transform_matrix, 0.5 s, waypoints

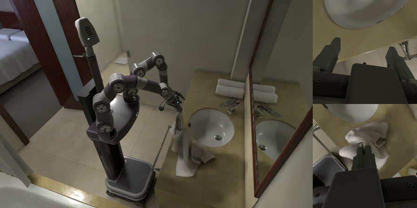R 479 77 1219, 43 27 -86, 84 -46 27, 3. L 410 407 988, 57 17 -80, -44 -76 -47, 91. Camera 667 -857 2094, -27 71 -65, 95 32 -4
right matrix: 0.329 0.842 0.427 0.479 0.845 -0.464 0.265 0.077 0.422 0.273 -0.865 1.219; gripper: 0.003
left matrix: 0.690 -0.445 0.571 0.410 -0.627 -0.762 0.165 0.407 0.361 -0.472 -0.805 0.988; gripper: 0.091

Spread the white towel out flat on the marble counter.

right matrix: 0.240 0.808 0.538 0.482 0.779 -0.491 0.391 0.119 0.580 0.325 -0.747 1.313
left matrix: 0.497 -0.504 0.706 0.404 -0.745 -0.665 0.049 0.421 0.445 -0.550 -0.707 0.974
